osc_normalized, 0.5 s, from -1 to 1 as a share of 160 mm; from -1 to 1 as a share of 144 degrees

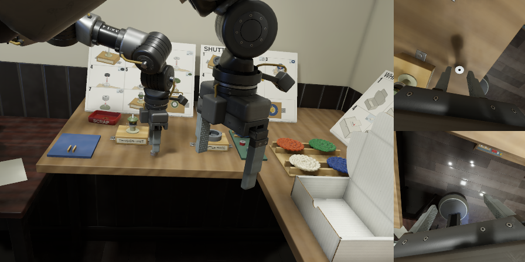R 565 -238 217, 0 0 -100, 0 -100 0, 110. L 655 163 36, 0 0 -100, -27 -96 0, 38. Camera 268 -554 462, 55 73 -41, 82 -56 10

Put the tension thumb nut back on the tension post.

[0.000, 0.000, 0.000, 0.000, 0.000, 0.000, -1.00, 0.003, -0.001, -0.110, 0.000, 0.000, 0.000, 0.32]
